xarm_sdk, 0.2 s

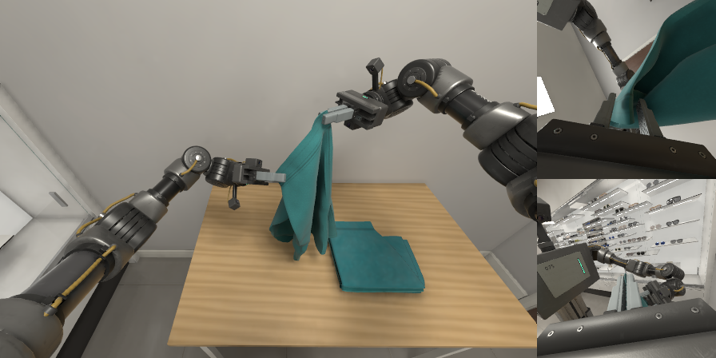R 562 -123 571, -47 89 0, 89 47 0, 4. L 524 -40 428, -41 -87 26, 61 -47 -63, 37. Base. Head 0 42. Camera 134 0 777, 74 0 -67, 0 -100 0
right.set_servo_cartesian([562.1, -123.3, 571.1, 146.0, -89.8, 151.7])
right.set_gripper_position(30)
left.set_servo_cartesian([524.4, -39.7, 428.0, -67.7, 46.7, 171.5])
left.set_gripper_position(287)
base.move(0.0, 0.0, 0.0)
head.move(0.0, 42.0)

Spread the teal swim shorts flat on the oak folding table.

right.set_servo_cartesian([561.6, -123.1, 571.7, 107.8, -89.9, 190.0])
right.set_gripper_position(0)
left.set_servo_cartesian([523.7, -39.8, 428.8, -67.7, 46.8, 171.5])
left.set_gripper_position(194)
head.move(-0.1, 42.1)
